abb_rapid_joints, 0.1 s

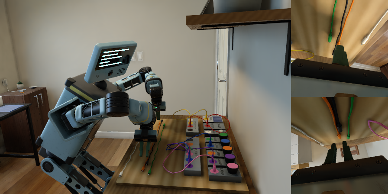R joints 149 29 -125 118 92 -108 -10, 443 -285 72, 0 -74 -67, 100 0 0, 19. L joints 148 37 -111 118 98 -94 -14, 452 218 80, 1 33 -94, -100 0 -1, 0. Torso joints 289. Base. Camera 663 -1324 631, -18 95 -25, 98 17 -6
T_ROB_R: MoveAbsJ [149.3,29.0,-125.0,118.2,92.3,-108.4,-9.6], vmax, fine, tool0;
T_ROB_R: g_MoveTo 18.6;
T_ROB_L: MoveAbsJ [147.8,37.2,-111.5,117.8,98.3,-94.4,-13.9], vmax, fine, tool0;
T_ROB_L: g_MoveTo 0.0;
Set_torso [289.3];
Set_base [0.0,0.0,0.0];

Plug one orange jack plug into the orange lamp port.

T_ROB_L: MoveAbsJ [147.3,37.4,-111.8,117.9,97.7,-94.1,-13.8], vmax, fine, tool0;
Set_base [0.0,-0.3,0.0];
